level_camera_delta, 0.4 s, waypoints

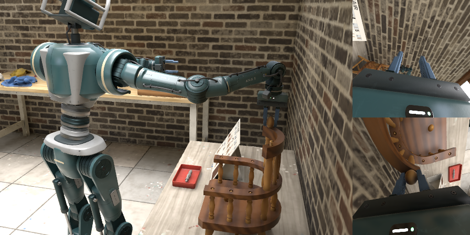R 370 441 1243, 0 100 0, -95 0 32, 29. L -1 337 1894, 96 0 -30, 0 -100 0, 44. Base. Camera 965, 0 32 95, 100 0 0

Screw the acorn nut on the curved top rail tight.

R500500502500614500471 L500500501 B500500500
